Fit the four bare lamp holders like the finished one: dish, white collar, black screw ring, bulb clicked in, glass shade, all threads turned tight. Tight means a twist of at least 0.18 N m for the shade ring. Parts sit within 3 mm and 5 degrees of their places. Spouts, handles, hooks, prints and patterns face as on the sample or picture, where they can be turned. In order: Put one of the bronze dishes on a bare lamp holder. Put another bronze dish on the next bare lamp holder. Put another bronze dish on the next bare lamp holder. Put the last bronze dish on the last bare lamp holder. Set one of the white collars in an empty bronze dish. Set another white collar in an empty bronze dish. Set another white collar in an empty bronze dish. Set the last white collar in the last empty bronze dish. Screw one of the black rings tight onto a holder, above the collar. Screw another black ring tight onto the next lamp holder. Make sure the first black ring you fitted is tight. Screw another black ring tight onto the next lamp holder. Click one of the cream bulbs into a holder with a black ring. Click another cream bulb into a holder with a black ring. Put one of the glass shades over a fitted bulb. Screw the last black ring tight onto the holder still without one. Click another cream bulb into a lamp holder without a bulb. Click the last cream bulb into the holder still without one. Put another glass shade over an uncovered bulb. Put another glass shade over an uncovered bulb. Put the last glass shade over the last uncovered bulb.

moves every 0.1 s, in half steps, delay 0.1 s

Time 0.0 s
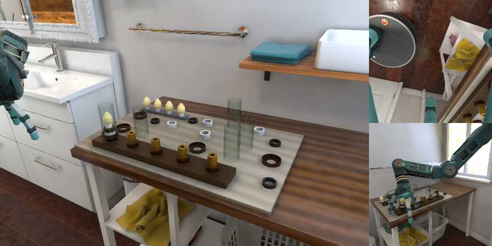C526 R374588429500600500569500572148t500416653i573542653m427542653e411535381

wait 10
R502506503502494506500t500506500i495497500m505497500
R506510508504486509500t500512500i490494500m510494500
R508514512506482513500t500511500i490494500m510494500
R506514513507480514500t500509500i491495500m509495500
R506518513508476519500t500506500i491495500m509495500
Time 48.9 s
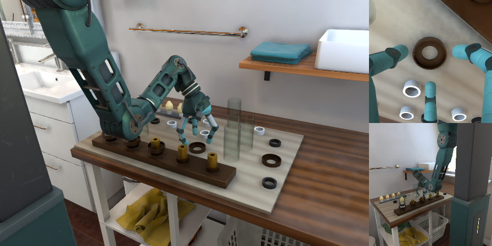C526 R507615462500600499410500543069t500457652i537521652m463521652e460575414

R501512502
R503526500t500502500i498499500m502499500
R502532499
R500532500t500505499i493496499m507496499
R500524500t500504500i497498500m503498500
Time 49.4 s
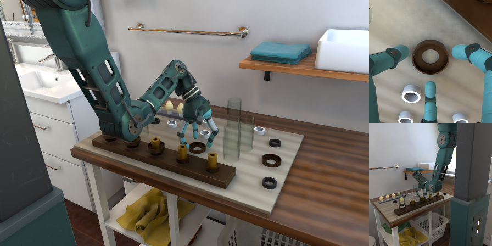C526 R508619462500600499410500543068t500458652i536521652m464521652e459575414

R500514500t500504500i496498500m504498500
Rt500504501i497498501m503498501
Rt500504501
R500500500t500499500i500500501m500500501
Rt500504498i495497498m505497498
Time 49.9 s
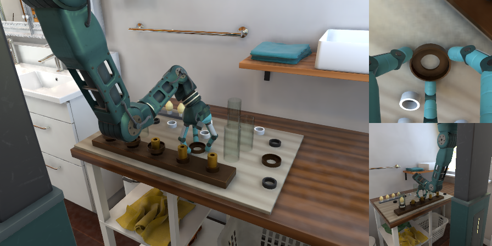C526 R508623462500600500410500543056t500464653i531518653m469518653e459575413

Rt500508497i489494496m511494496
R500498500t500511497i486492495m514492495
R500492500
R499480498
R496464495502498499500
R488442481500492500500
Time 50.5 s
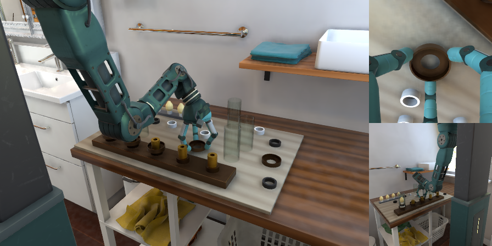C526 R508620462500600500409500542053t500465652i530517652m470517652e459575413

R480424465500486500500
R474416450500478500500
R469420438498470501500
R467442427498466501500
R468470423498464501500
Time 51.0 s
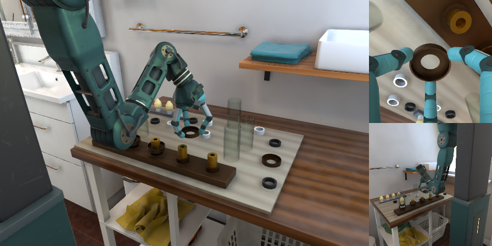C526 R501600450501600500403501524053t500465652i530517652m470517652e456577407

R473494432500468500500
R480512447500474500500
R490524470498486501500
R497526490
R500518500
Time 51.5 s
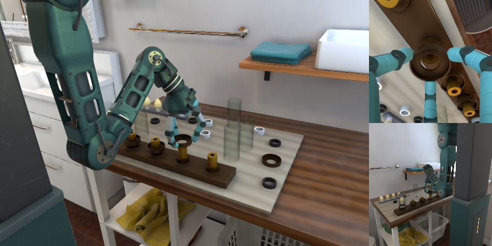C526 R496602436500600500400500502053t500465652i530517652m470517652e447580391

R500508503500500500500
hold
hold
R500500497
R500504497
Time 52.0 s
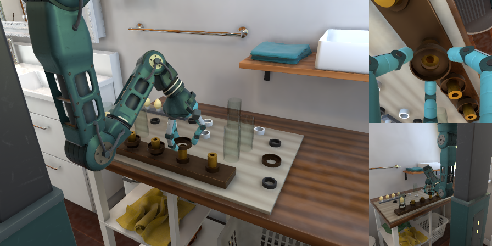C526 R496603436500600500400500502053t500465652i530517652m470517652e446580390

R499506498
R500506500
R500508500
R500510500
hold
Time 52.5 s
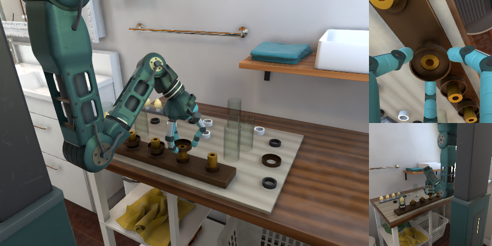C526 R496605436500600500400500502053t500465652i530517652m470517652e445580389

R500502500
hold
hold
R500510500
R500520500
R500526500
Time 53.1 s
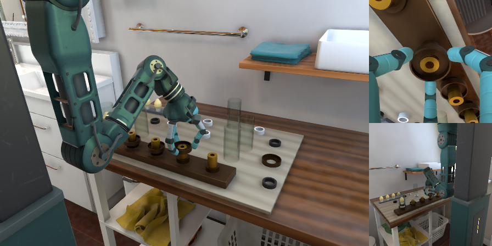C526 R496607436500600500400500502053t500465652i530517652m470517652e445580388

R500526500
R500528500
R500522500t500508498i490493497m509495497
R500512500t500503499i497498499m503498499
Rt500499500i501500500m500500499
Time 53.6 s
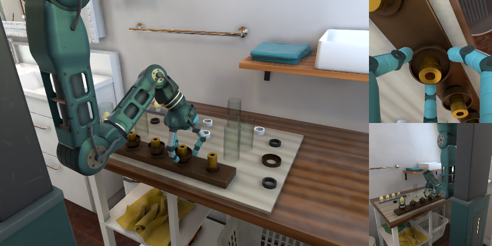C526 R496613436500600500400500502053t500465652i530518652m470517652e443579386

Ri501501500m499500500
Rt500498500i502501500m499501500
Rt500498500i502501500m499501500
Rt500494500i505503500m495503500
R499500498
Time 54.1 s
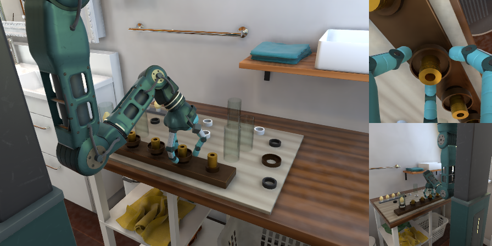C526 R496613436500600500400500502059t500462652i533519652m468519652e443579386

hold
R500496500
R500482500m498501500
R503464500m499501501
R522448498500504500500
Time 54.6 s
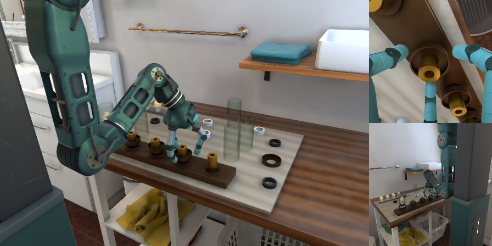C526 R496611436500600500400500502069t500457652i537521652m463521652e443579386

R545442496500510500500
R572452485500510500500
R592468472500506500500
R598486457500498500500
R596498448500490500500
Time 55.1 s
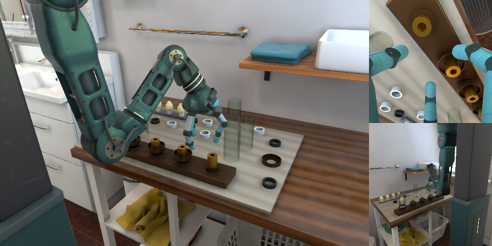C526 R510600433500600500400500508069t500457652i537521652m462522653e453579396

R593508441499484498500
R593514443499484498500
R595520457
R600526473500502497500
R602530497500510497500
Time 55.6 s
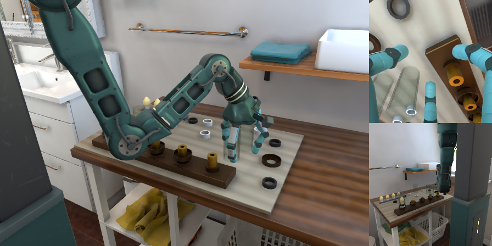C526 R535602419499600500400499498069t500457652i537521652m463522653e465577397

R597532524499516498500
R584530554499518498500
R570528575500514497500
R550526580500508497500
R532524574500506497500
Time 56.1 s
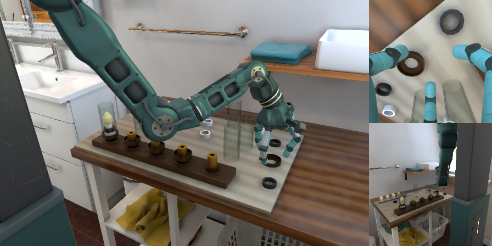C526 R561610428499600500401499510069t500457652i537521652m463522653e483569404

R516522553
R507518532
R503512513
R501504504
hold
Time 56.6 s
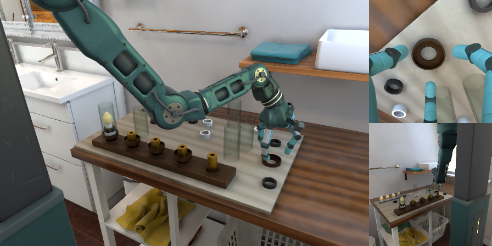C526 R564615438500600500401500512069t500457652i537521652m463522653e488565411

hold
R501512504
R503526508t500502501i498499501m503498500
R502534506t500501500i498499500
R501534502t500505500i493496499m507496499
R500524500t500504500i496498500m504498500
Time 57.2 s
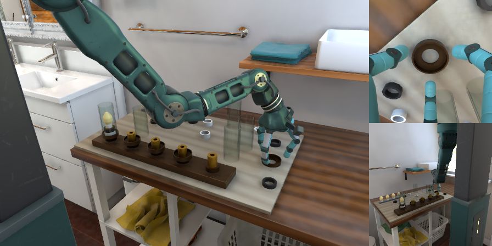C526 R565619439500600500401500512067t500458652i536521653m464521653e488565411

R500514500t500505500i496498500m504497500
Rt500505500i497498500m504498500
Rt500505500i496498500m504497500
Rt500501500i498499500m502499500
Rt500505498i493496498m508496497
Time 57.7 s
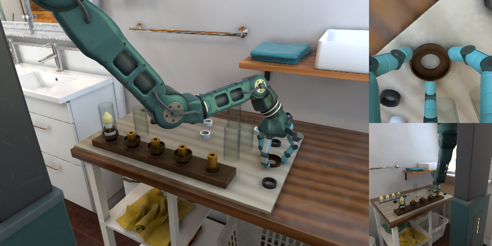C526 R565623439500600500401500512054t500464652i531518652m470517652e488565411

Rt500509497i487493496m513492495
R500498500t500511497i486492495m515492495
R500492500
R499480498
R497468492500504500500
R486450473500510500500
R473436452500516500500
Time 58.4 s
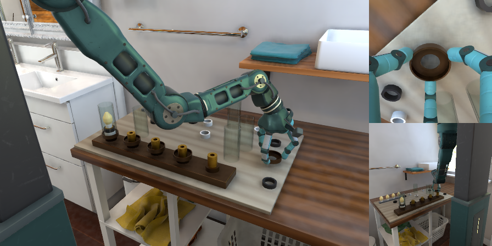C526 R564618438500600500401500514053t500464652i530517652m470517652e488565411

R458430442500516500500
R446430440498512501500
R435432449500504503500
R425438459500496503500
R411456473498490501500
